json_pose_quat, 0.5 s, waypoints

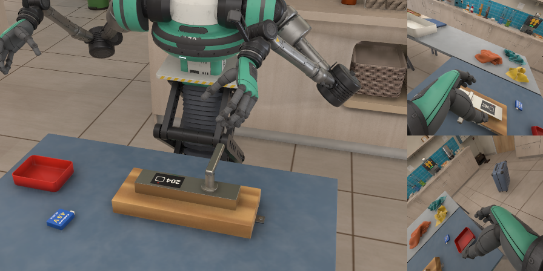R 374 -422 260, 62 65 -44, 61 -75 -25, 87, tips 15 -4 125, 21 98 126, 4 99 125, -12 99 122, -28 98 106. L 489 165 256, 39 -65 -65, -80 -60 11, 84, tips 15 3 124, 21 -95 126, 4 -97 125, -12 -97 122, -28 -98 106. Base. Camera 1385 382 752, -82 -22 -53, -27 96 1
{"right": {"position": [0.374, -0.422, 0.260], "rotation": [0.276, -0.819, -0.221, -0.453], "gripper": 0.087, "thumb": [0.015, -0.004, 0.125], "index": [0.021, 0.098, 0.126], "middle": [0.004, 0.099, 0.125], "ring": [-0.012, 0.099, 0.122], "little": [-0.028, 0.098, 0.106]}, "left": {"position": [0.489, 0.165, 0.256], "rotation": [0.230, 0.823, -0.386, 0.347], "gripper": 0.084, "thumb": [0.015, 0.003, 0.124], "index": [0.021, -0.095, 0.126], "middle": [0.004, -0.097, 0.125], "ring": [-0.012, -0.097, 0.122], "little": [-0.028, -0.098, 0.106]}, "base": [0.000, 0.000, 0.000]}

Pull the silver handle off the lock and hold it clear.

{"right": {"position": [0.402, -0.330, 0.238], "rotation": [0.357, -0.764, -0.320, -0.431], "gripper": 0.052, "thumb": [0.016, 0.027, 0.125], "index": [0.021, 0.081, 0.127], "middle": [0.004, 0.086, 0.125], "ring": [-0.012, 0.096, 0.122], "little": [-0.028, 0.096, 0.106]}, "left": {"position": [0.498, 0.167, 0.246], "rotation": [0.152, 0.744, -0.612, 0.220], "gripper": 0.047, "thumb": [0.015, -0.014, 0.124], "index": [0.021, -0.079, 0.126], "middle": [0.004, -0.077, 0.125], "ring": [-0.012, -0.078, 0.122], "little": [-0.027, -0.080, 0.109]}}
